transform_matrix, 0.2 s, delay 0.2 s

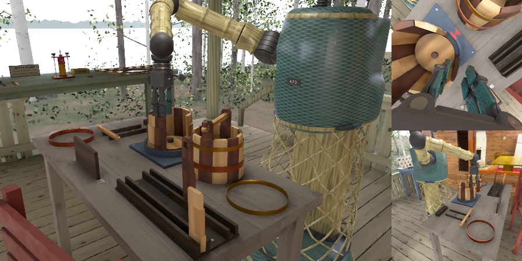R 680 -235 970, 4 2 -100, 88 46 5, 34. Base. Camera 1326 688 1271, -63 -71 -32, -75 66 1
matrix: -0.465 0.884 0.041 0.680 0.885 0.464 0.024 -0.235 0.002 0.047 -0.999 0.970; gripper: 0.034
base: 0.000 0.000 0.000

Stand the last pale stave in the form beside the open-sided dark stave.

matrix: -0.420 0.907 0.027 0.705 0.907 0.420 0.018 -0.191 0.005 0.032 -0.999 1.004
